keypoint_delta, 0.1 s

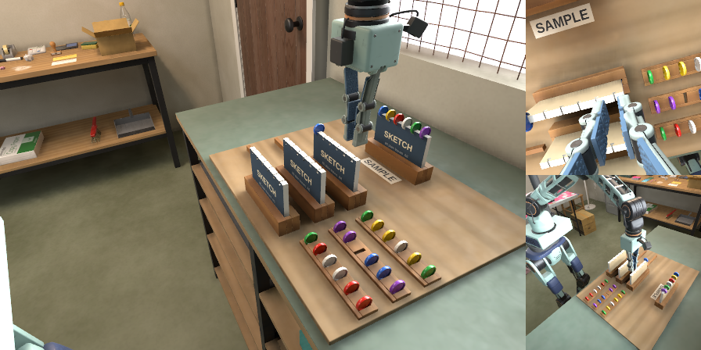R 146 287 541, 1 100 1, 40 0 -91, 14. Base. Camera 457, -4 56 83, 100 7 0

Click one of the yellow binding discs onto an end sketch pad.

R517511457499500503503500494 B500500500
